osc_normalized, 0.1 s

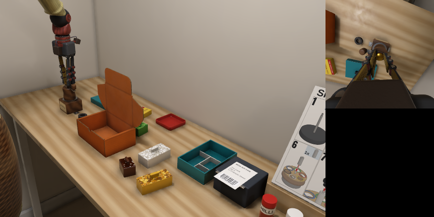R 646 148 153, 0 1 -100, 0 100 1, 25. Base. Camera -283 -847 625, 80 43 -43, 48 -88 2

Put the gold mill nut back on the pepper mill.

[-0.007, 0.000, 0.001, -0.001, 0.000, -0.042, 0.99, 0.000, 0.000, 0.000]
